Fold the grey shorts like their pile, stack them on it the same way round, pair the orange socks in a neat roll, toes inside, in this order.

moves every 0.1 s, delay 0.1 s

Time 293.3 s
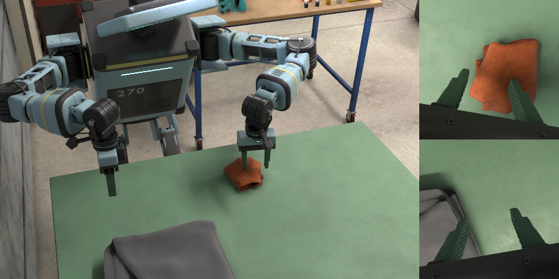C537 R438740517502600491476509597061e369697556 L538769572502600500401502489058e578702636

L499510500500500499500e498502496
L500508500500500499500
L500507500500500499500
L500505500500500499500
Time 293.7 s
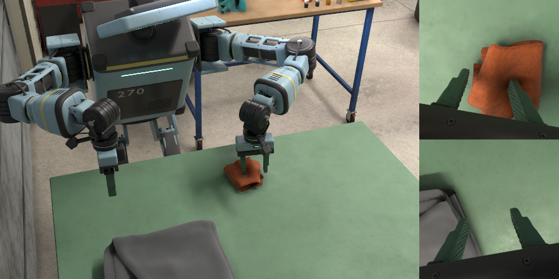C537 R438740517502600491476509597061e369697556 L538773571504600500401504490058e577702635

hold
hold
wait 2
L499503500501500499496
L498503500501500499493
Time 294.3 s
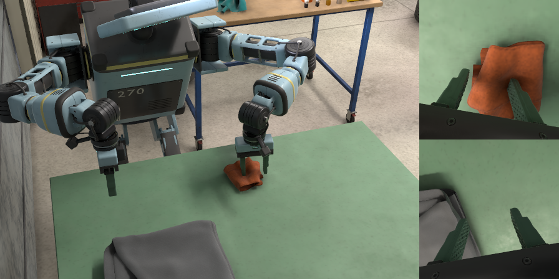C537 R438740517502600491476509597061e369697556 L538774571505600500401505490058e577702635

L497502500500500499500
L497502500500500498493
L497503500
L498503500500500499493
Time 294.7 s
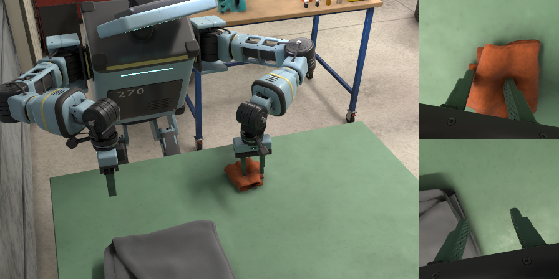C537 R438740517502600491476509597061e369697556 L537774571506600500401506490044e576702633

L497503500500500499500
L497503500501500499494
L497503500501500499500
L497503500500500499495
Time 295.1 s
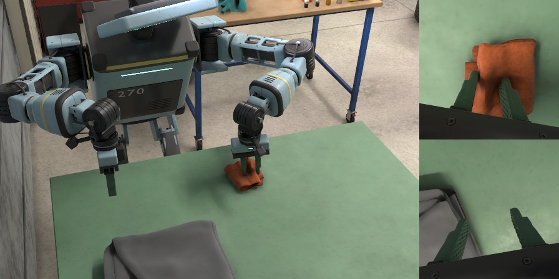C537 R438740517502600491476509597061e369697556 L535774571507600501401507490031e575702632

L496503500500500499500
L497503500500500499494
L497503500
L497503500500500499494
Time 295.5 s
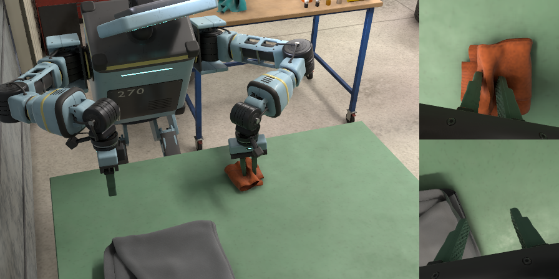C537 R438740517502600491476509597061e369697556 L534774571508600501401508490021e574702631

hold
L499503500
hold
L499502500501500500494
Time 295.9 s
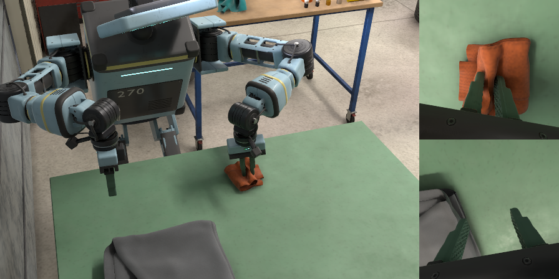C537 R438740517502600491476509597061e369697556 L533774571509600500401509490016e574702630

hold
L500503500500500500495
hold
L500503501500500500497
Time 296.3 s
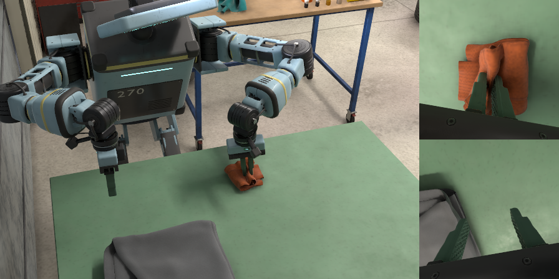C537 R438740517502600491476509597061e369697556 L533774571509600501401509490009e574702630

hold
L500503500500500500497
hold
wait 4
L505503501501501501500
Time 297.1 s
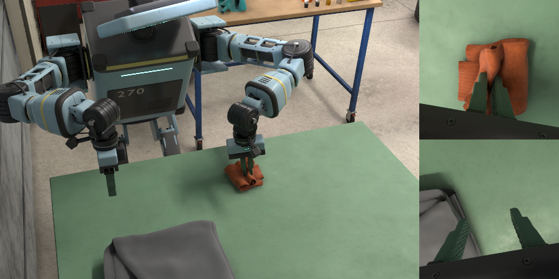C537 R438740517502600491476509597061e369697556 L533774571510600500401510489008e574702630

L510503502501502501500
L513503502500503500500
L515503502500504500500
L517503503500504500500
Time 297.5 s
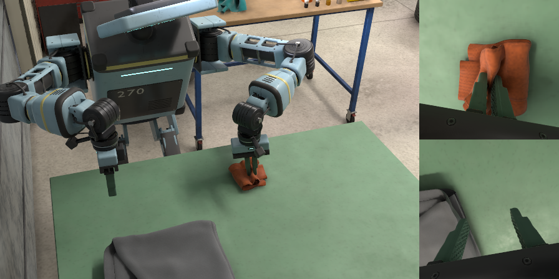C537 R438740517502600491476509597061e369697556 L537774571509600500401509493008e575702632

L519503503501504500500
L520503503501504500500e506500510
L521503503500504499500e506499511
L521502503500505499500e506500512
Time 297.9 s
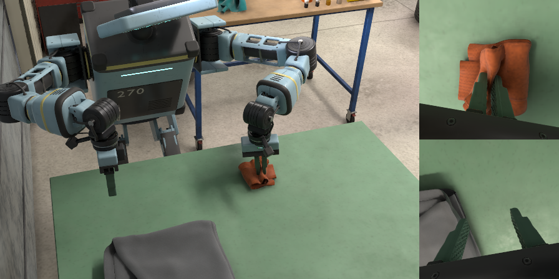C537 R438740517502600491476509597061e369697556 L545774572509600500400509499008e578703637

L522502503500505500500e505501512
L523503503500505500500
L524503503501505500500
L524502503501505500500
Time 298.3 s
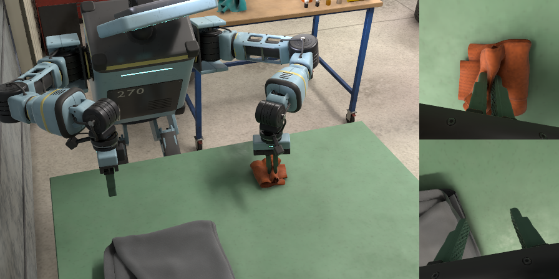C537 R438740517502600491476509597061e369697556 L554774573509600499401509506008e580703642

L523502503500505500500
L523503503500505500500
L523503503500505499500
L522502504500505499500
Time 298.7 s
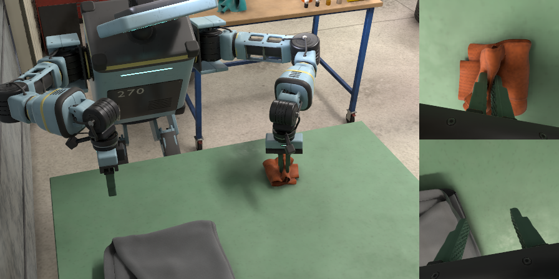C537 R438740517502600491476509597061e369697556 L563774574508600499401508514008e582704647

L522502503501505500500
L521502503501504500500
L519502503500504500500
L517502502500504500500e503499506
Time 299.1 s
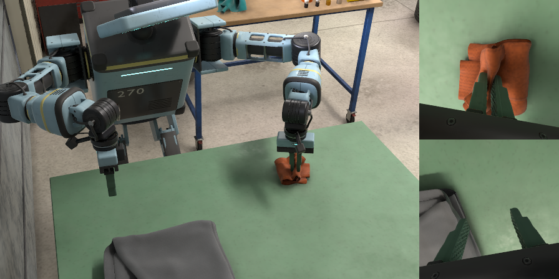C537 R438740517502600491476509597061e369697556 L572774576508600498402508520008e584705650

L516502502500504500500e501498504
L515502502500503499500
L513503502500502499500
L507503501500502500500
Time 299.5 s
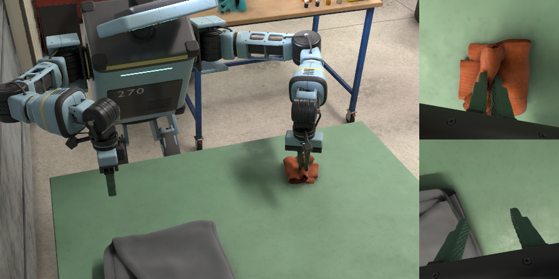C537 R438740517502600491476509597061e369697556 L578774576509600498403509525008e584705653

hold
L501502501
hold
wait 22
L499496500500499498500
